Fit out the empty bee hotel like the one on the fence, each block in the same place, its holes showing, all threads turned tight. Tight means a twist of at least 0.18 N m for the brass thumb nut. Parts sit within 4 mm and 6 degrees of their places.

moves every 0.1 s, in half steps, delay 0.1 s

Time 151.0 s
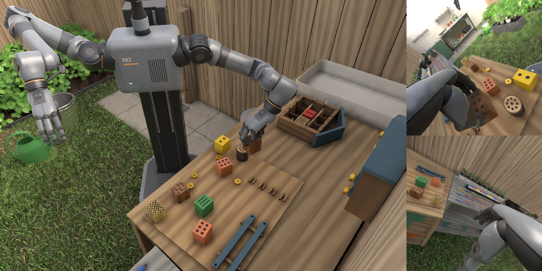C543 R368657432500600500537500407096t517487622i529606623m506607625r482607621e312604531 L540693450500600500587500549048t517486623i526422625m506422625r487458557e549675541

L591502555502490501500
L591502555500488500500
L593502555501488498500e499482540
L592502557503488499500e506466539
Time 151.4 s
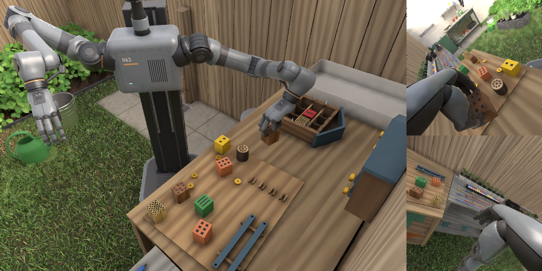C543 R368657431500600500537500407096t517487622i529606623m506607625r482607621e312604531 L559694463500600500583500556048t517486623i526422625m506422625r487458557e548674549

L591500555502488501500e505472530
L589500554500488500500e505472525
L589502554501488498500e506466523
L591500555501488498500e507470513
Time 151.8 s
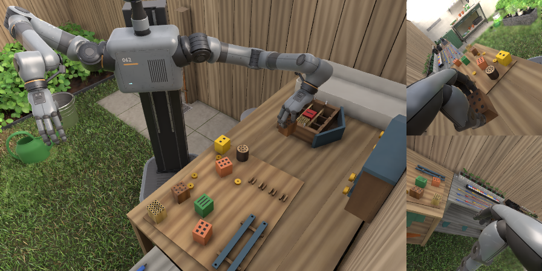C543 R368657431500600500537500407096t517487622i529606623m506607625r482607621e312604531 L579694475499600500577500564048t517486623i526422625m506422625r487458557e549667555

L590500556500488500500e509466509
L589500554500488500500e513456505
L589500554501488498500e512466495
L584508551501490498500e511478483
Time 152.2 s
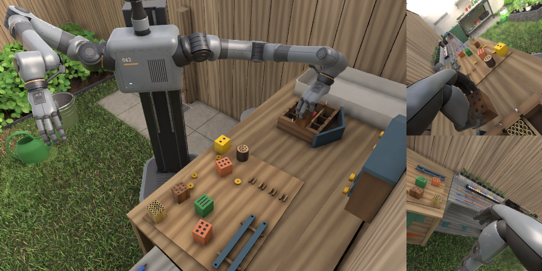C543 R368657432500600500537500407096t517487622i529606623m506607625r482607621e312604531 L598694487499600500571500570048t517486623i526422625m506422625r487458557e551659555

L574524543501490498500e509488478
L556538532501492498500e506496480
L529544518501494498500
L511534506
